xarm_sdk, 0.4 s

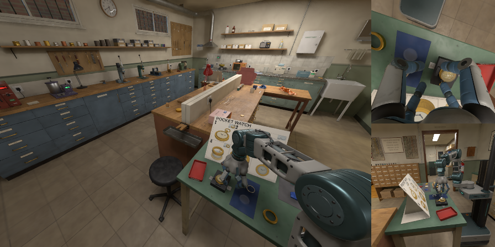R 459 278 90, -1 0 -100, 41 91 -1, 58, tips 0 -39 157, 38 0 157, 0 38 157, -38 0 157. Base. Camera 11 219 658, 67 53 -52, 62 -78 0
arm.set_servo_cartesian([458.7, 277.6, 90.0, -179.6, -0.2, 155.7])
arm.set_gripper_position(308)
arm.move_thumb(0.0, -39.3, 156.7)
arm.move_index(38.0, 0.0, 156.7)
arm.move_middle(0.0, 37.9, 156.9)
arm.move_ring(-37.7, 0.0, 157.0)
base.move(0.0, 0.0, 0.0)

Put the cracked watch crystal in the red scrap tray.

arm.set_servo_cartesian([461.5, 326.9, 65.1, -180.0, 0.0, 156.1])
arm.set_gripper_position(315)
arm.move_thumb(0.0, -38.4, 156.5)
arm.move_index(39.8, 0.0, 156.9)
arm.move_middle(0.0, 39.8, 157.1)
arm.move_ring(-39.5, 0.0, 157.2)
